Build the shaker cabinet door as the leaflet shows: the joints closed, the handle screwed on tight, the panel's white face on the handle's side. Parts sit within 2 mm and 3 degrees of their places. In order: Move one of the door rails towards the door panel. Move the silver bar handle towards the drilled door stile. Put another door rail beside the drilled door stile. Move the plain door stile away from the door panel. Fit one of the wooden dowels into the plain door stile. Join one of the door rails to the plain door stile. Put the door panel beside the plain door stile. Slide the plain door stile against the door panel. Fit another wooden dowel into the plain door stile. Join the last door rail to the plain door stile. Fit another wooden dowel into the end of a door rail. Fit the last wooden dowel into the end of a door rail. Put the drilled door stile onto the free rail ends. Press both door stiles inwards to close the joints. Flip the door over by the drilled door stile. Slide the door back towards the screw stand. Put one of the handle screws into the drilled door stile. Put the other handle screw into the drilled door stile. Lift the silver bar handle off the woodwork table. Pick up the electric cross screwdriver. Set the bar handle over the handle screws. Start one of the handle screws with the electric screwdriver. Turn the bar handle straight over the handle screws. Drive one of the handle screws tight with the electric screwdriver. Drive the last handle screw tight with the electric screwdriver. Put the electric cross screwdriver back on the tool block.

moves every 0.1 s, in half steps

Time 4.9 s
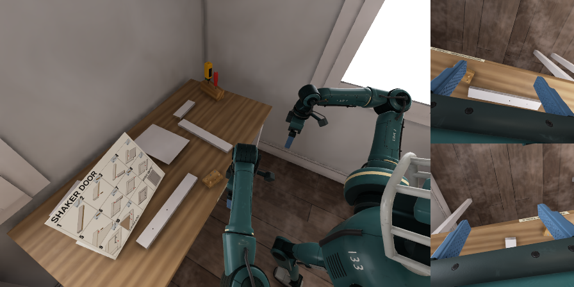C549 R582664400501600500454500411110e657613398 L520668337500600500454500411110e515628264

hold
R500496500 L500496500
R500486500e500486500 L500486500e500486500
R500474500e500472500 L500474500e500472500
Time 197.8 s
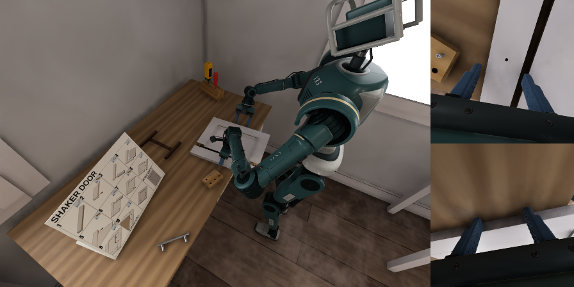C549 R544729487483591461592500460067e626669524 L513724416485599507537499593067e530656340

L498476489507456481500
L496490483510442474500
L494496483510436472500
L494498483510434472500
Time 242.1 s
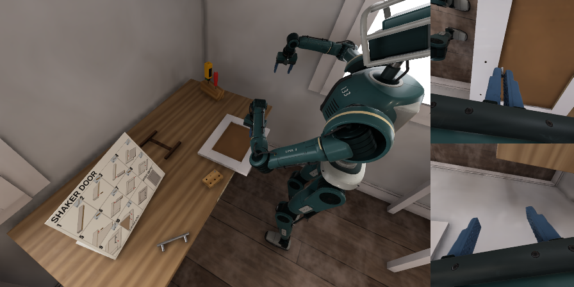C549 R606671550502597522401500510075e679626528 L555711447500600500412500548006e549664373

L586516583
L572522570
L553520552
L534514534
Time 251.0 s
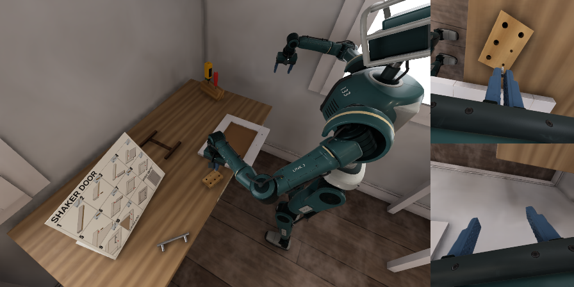C549 R606671550502597522401500510075e679626528 L503716396500600500412500548006e541653333

L559454548
L590484572
L607500585
L609502586
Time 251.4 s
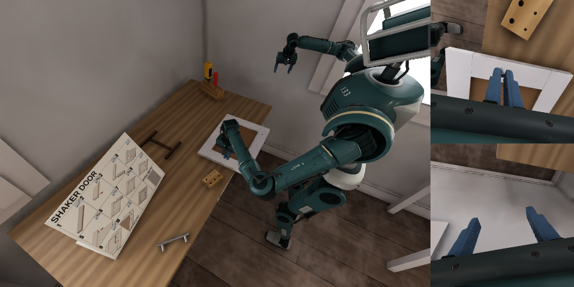C549 R606671550502597522401500510075e679626528 L519710410500600500412500548006e541655338

L608500587
L607500585e508526571
L610502588
L605504584
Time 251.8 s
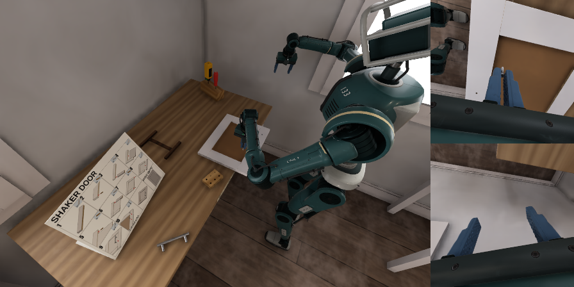C549 R606671550502597522401500510075e679626528 L542710428500600500412500548006e543661353

L597514577
L584524568
L561524548
L538518529
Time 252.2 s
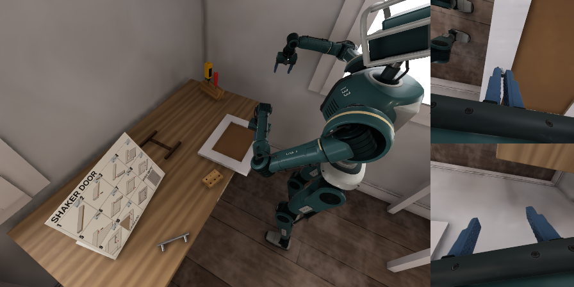C549 R606671550502597522401500510075e679626528 L560714442500600499412500548006e549667369

L516510514
L505504504
hold
hold
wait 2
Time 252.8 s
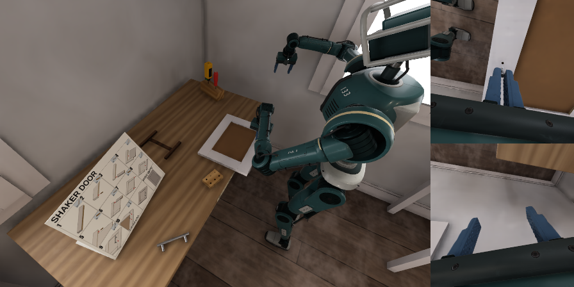C549 R606671550502597522401500510075e679626528 L562716444500600500412500548006e550667370

L498514499
L498526499
L500526500497502501500
L500516500
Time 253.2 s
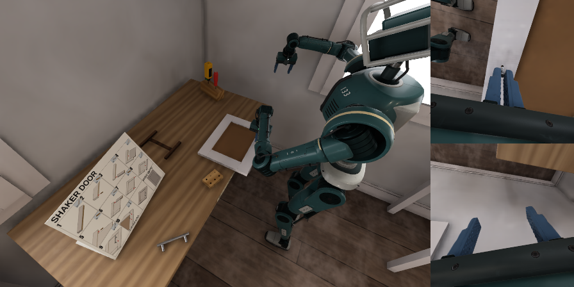C549 R606671550502597522401500510075e679626528 L562720444500600499413500548006e551668370

L500506500500500500500
hold
hold
hold
L500502500
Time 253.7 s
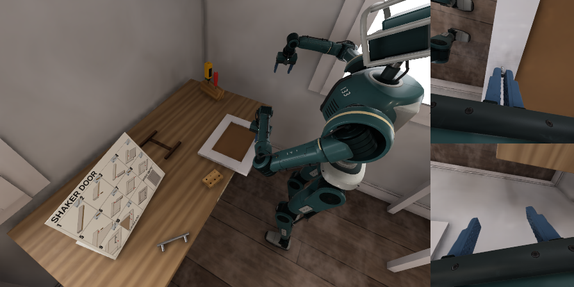C549 R606671550502597522401500510075e679626528 L562720444500600499413500549006e551669370

hold
L502504501
L501504503
L501506503
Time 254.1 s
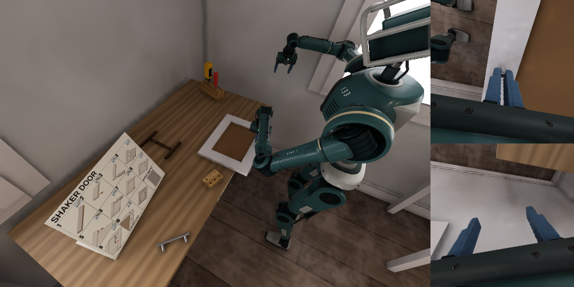C549 R606671550502597522401500510075e679626528 L562721444500600499413500548006e552669370

L501506503
L500506500
L500504500
L500504500
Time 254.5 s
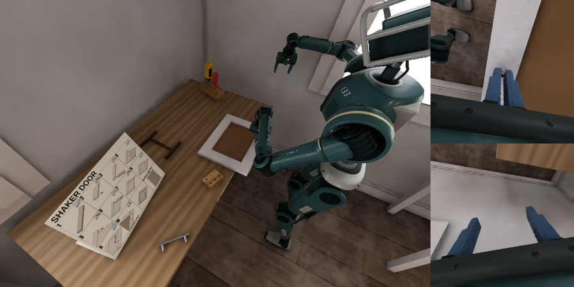C549 R606671550502597522401500510075e679626528 L562722444500600499413500548006e552669370

L500504500
hold
hold
hold
L500508500
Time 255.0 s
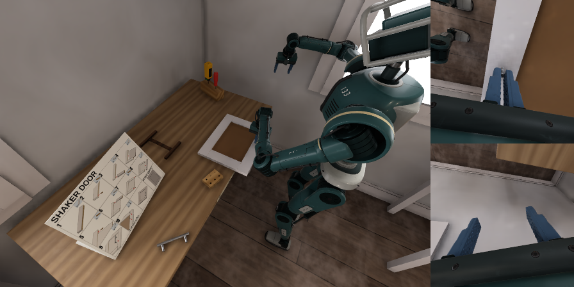C549 R606671550502597522401500510075e679626528 L562723444500600499413500549006e552669370

L500516500
L500520500
L500516500500500500512
L500510500
